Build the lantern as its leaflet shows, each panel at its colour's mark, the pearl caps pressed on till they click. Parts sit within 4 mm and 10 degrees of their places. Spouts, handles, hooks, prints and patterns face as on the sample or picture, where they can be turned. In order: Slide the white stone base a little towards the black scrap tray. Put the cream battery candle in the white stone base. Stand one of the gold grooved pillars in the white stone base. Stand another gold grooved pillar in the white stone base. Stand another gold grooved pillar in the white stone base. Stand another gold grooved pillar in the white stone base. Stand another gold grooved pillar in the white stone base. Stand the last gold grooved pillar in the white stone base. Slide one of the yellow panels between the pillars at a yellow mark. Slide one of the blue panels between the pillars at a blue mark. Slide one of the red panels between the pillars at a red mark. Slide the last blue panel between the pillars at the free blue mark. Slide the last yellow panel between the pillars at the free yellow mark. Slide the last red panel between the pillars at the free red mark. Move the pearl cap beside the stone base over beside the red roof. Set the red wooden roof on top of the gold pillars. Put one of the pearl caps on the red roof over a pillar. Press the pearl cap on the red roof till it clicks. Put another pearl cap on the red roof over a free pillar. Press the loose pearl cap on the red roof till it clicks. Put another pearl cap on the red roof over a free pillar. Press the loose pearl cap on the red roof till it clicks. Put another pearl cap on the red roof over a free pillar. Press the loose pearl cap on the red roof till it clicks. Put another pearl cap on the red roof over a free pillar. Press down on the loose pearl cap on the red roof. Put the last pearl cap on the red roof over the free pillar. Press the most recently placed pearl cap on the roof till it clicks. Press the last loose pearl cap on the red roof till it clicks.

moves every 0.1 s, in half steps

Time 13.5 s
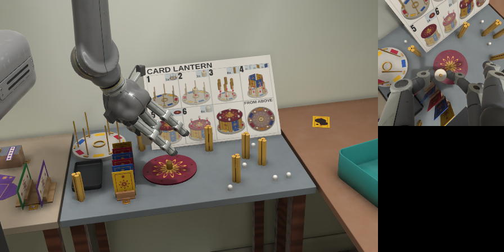C527 R459640518525588540586499449023t500475675i530603673m500521677r470603673e447482483

R394464524499430502500i500498501r500498501
R397466532500424503500
R406470540500420503500
R421476551500416503500i500498501r500498501e555492471
R434484557499414502500e595514458
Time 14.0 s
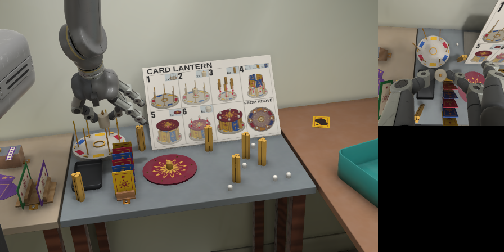C527 R432632529491589546598499521023t500475675i530601674m500521677r470601674e449475478

R455490564499416502500e616540453
R466494569500420503500i500498501r500498501
R478498571500424503500
R488506569500430503500
R495512560500442503500
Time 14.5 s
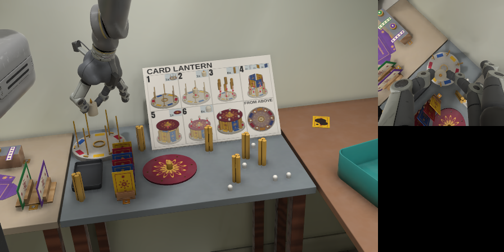C527 R423632546463589528559500581023t500475675i530599675m500521677r470600675e474493469

R499520544500458503500
R498520527502476501500
R498512511
hold
R501500498500500500500
